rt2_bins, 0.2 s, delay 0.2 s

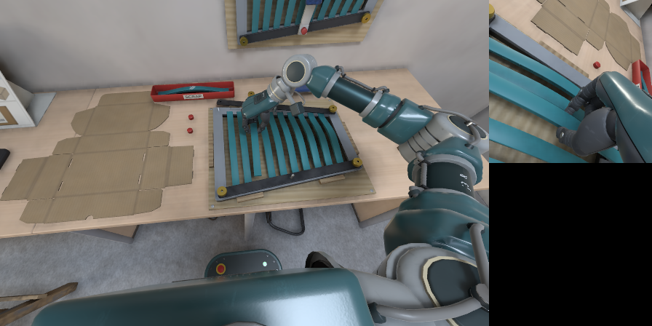R 506 -79 63, -1 -1 -100, 6 100 -1, 7, tips 16 31 124, 17 62 126, 7 45 63, -10 43 56, -22 42 51. Base. Head -6 60. Camera 120 -10 533, 49 -5 -87, -10 -100 0

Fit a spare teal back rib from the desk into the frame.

0 128 128 127 128 128 128 255 128 128 128 128 128 128 128 128 128 128 128 128 128 128 128 128 128 128 128 128
